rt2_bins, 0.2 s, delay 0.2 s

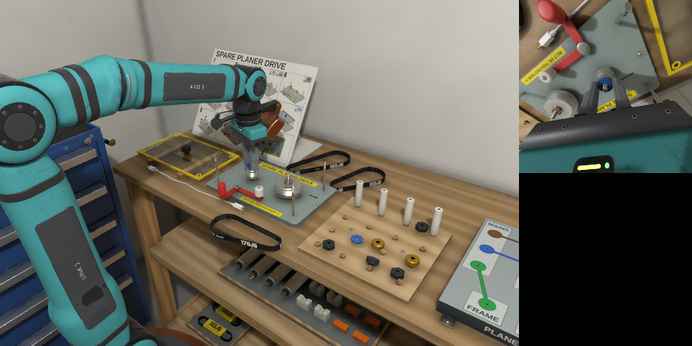R 542 -96 64, 0 0 -100, 53 85 0, 26. Camera -297 -589 612, 75 42 -51, 46 -89 -5

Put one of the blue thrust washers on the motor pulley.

0 128 127 132 128 128 128 160
